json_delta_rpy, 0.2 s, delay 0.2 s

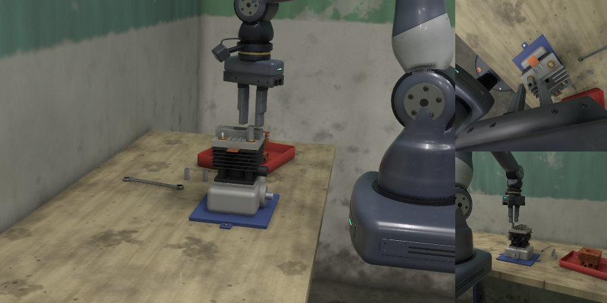R 382 -81 964, 0 0 -100, 92 -38 0, 26. Base. Camera 203 1101 1238, 18 -94 -27, -98 -20 3

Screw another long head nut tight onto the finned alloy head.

{"arm": {"position": {"x": 17.4, "y": -41.3, "z": 2.2}, "rotation": {"roll": 0.0, "pitch": -0.1, "yaw": 6.4}}}
